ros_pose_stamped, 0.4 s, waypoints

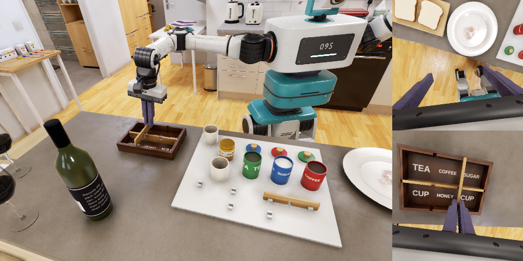R 168 -671 978, -6 -14 -99, -42 -90 15, 5. L 420 131 1204, 0 0 -100, 0 -100 0, 128. Base. Camera 866 -565 1445, -79 9 -60, 14 99 -5
right_pose: {position: {x: 0.1677, y: -0.6708, z: 0.9784}, orientation: {x: 0.974, y: -0.215, z: -0.013, w: 0.075}}
right_gripper: {position: 0.0050}
left_pose: {position: {x: 0.4202, y: 0.1315, z: 1.2044}, orientation: {x: 1.000, y: 0.000, z: 0.001, w: 0.000}}
left_gripper: {position: 0.1280}
base: {forward: 0.0000, left: 0.0000, turn_left: 0.000}

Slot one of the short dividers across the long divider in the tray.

right_pose: {position: {x: 0.1667, y: -0.6736, z: 0.9620}, orientation: {x: 0.976, y: -0.216, z: -0.001, w: 0.007}}
right_gripper: {position: 0.0000}
left_pose: {position: {x: 0.4207, y: 0.1311, z: 1.2043}, orientation: {x: 1.000, y: 0.000, z: 0.000, w: 0.000}}
base: {forward: 0.0000, left: 0.0001, turn_left: 0.000}
